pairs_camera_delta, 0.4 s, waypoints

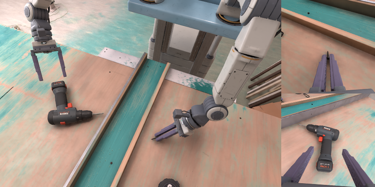R -355 -71 681, 18 97 15, -91 22 -35, 76. L 71 171 666, -69 51 51, -19 -81 55, 7. Camera 659, 4 -57 -82

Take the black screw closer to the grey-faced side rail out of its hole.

R: position x=+0 y=+0 z=-1 | L: position x=-1 y=+0 z=+1 rotation rx=+0.1 ry=+0.1 rz=-0.1 grip=+23
